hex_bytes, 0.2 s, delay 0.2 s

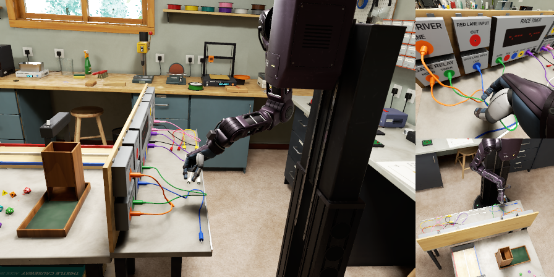R -30 482 853, -24 81 -53, -75 19 64, 11, tips 12 23 104, 13 56 105, 5 37 62, -8 34 55, -18 32 50. Base. Camera 611, 2 38 93, 100 -6 0

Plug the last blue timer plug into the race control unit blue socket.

81E73A8ED8707D663FDCC800800800800800800800800800800800800800800800800800800
